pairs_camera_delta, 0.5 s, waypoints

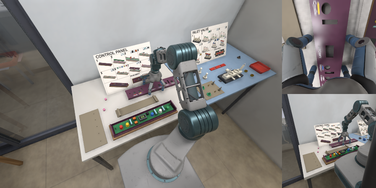R 96 -62 976, 0 61 79, 39 -73 56, 136, tips 0 -77 157, 77 0 157, 0 78 157, -77 0 157. Base. Head -23 52. Camera 759, 0 -61 -79

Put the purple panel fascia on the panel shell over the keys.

position x=+0 y=+0 z=+0 rotation rx=+0.1 ry=-0.1 rz=+0.0 grip=-14 thumb thumb_x=+0 thumb_y=+9 thumb_z=+0 index index_x=-7 index_y=+0 index_z=+0 middle middle_x=+0 middle_y=-8 middle_z=+0 ring ring_x=+8 ring_y=+0 ring_z=+0 | base forward=+0 left=+0 turn_left=+0.0 | head pan=+0.1 tilt=+0.0
